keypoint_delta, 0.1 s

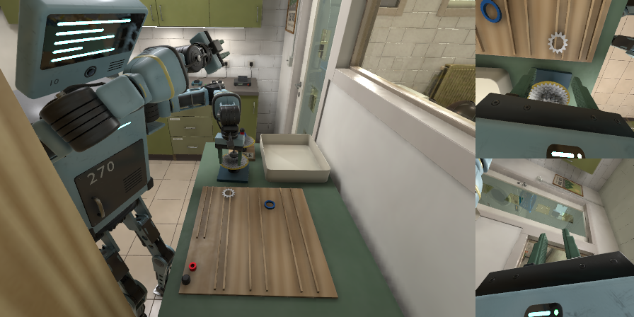R -49 109 842, 44 -2 90, -49 -84 22, 29. L -26 530 775, 0 100 1, -99 0 17, 68. Base. Camera 688, 1 55 83, 100 -1 0

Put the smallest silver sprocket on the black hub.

R500500501 L496551467501500504499500495 B500500500
